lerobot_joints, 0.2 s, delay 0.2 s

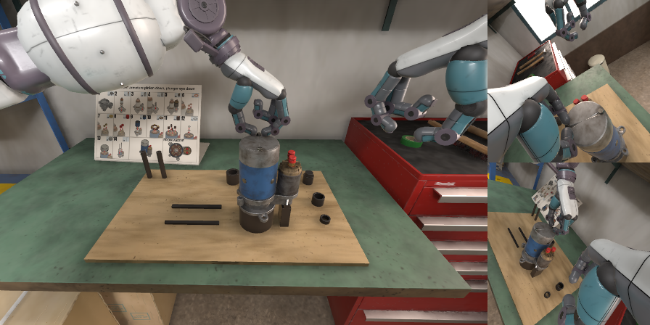R joints 2 109 61 127 106 -66 24, 568 -240 298, 0 0 -100, 85 53 0, 12, tips 24 36 134, 26 81 136, 9 54 93. L joints 135 35 -81 97 115 -70 -24, 701 -22 239, 0 2 -100, -6 100 2, 0, tips 24 -43 133, 27 -72 135, 9 -55 79. Torso joints 323. Base. Camera 256 2 436, 86 2 -52, 2 -100 0
{"right_j1.pos": 2.1, "right_j2.pos": 109.4, "right_j3.pos": 61.4, "right_j4.pos": 126.8, "right_j5.pos": 105.7, "right_j6.pos": -66.5, "right_j7.pos": 23.9, "right_grip.pos": 10, "right_thumb_x.pos": 24.2, "right_thumb_y.pos": 35.5, "right_thumb_z.pos": 133.5, "right_index_x.pos": 26.0, "right_index_y.pos": 81.3, "right_index_z.pos": 135.7, "right_middle_x.pos": 8.8, "right_middle_y.pos": 54.1, "right_middle_z.pos": 92.9, "left_j1.pos": 135.2, "left_j2.pos": 35.1, "left_j3.pos": -81.5, "left_j4.pos": 96.7, "left_j5.pos": 115.2, "left_j6.pos": -70.4, "left_j7.pos": -23.6, "left_grip.pos": 0, "left_thumb_x.pos": 24.0, "left_thumb_y.pos": -43.2, "left_thumb_z.pos": 132.7, "left_index_x.pos": 27.0, "left_index_y.pos": -71.7, "left_index_z.pos": 135.3, "left_middle_x.pos": 8.9, "left_middle_y.pos": -55.3, "left_middle_z.pos": 78.6, "t1.pos": 322.7, "forward.pos": 0.0, "left.pos": 0.0, "turn_left.pos": 0.0}

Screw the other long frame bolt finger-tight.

{"right_j1.pos": 2.0, "right_j2.pos": 109.4, "right_j3.pos": 61.3, "right_j4.pos": 126.9, "right_j5.pos": 105.7, "right_j6.pos": -66.5, "right_j7.pos": 23.8, "right_grip.pos": 10, "right_thumb_x.pos": 24.3, "right_thumb_y.pos": 35.1, "right_thumb_z.pos": 133.3, "right_index_x.pos": 26.0, "right_index_y.pos": 81.3, "right_index_z.pos": 135.7, "right_middle_x.pos": 8.8, "right_middle_y.pos": 54.1, "right_middle_z.pos": 93.0, "left_j1.pos": 145.0, "left_j2.pos": 38.4, "left_j3.pos": -91.6, "left_j4.pos": 108.8, "left_j5.pos": 93.1, "left_j6.pos": -62.1, "left_j7.pos": 26.8, "left_grip.pos": 4, "left_thumb_x.pos": 24.0, "left_thumb_y.pos": -41.2, "left_thumb_z.pos": 132.7, "left_index_x.pos": 26.2, "left_index_y.pos": -75.9, "left_index_z.pos": 135.4, "left_middle_x.pos": 8.9, "left_middle_y.pos": -54.9, "left_middle_z.pos": 86.7, "t1.pos": 323.5, "forward.pos": -0.1, "left.pos": 0.0, "turn_left.pos": 0.0}
